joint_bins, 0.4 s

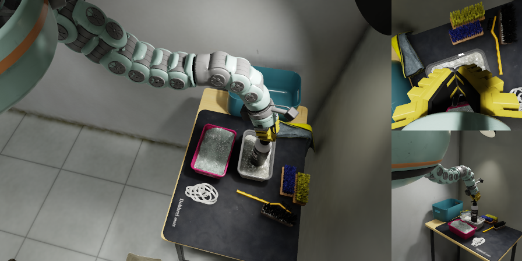R joints 35 15 2 13 -6 -25 -163, 648 -345 209, 27 -37 -89, -81 -59 0, 0. Torso joints 722. Camera 233 -623 965, 27 45 -85, 86 -51 0

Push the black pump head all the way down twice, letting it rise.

128 132 128 128 129 124 126 0 128
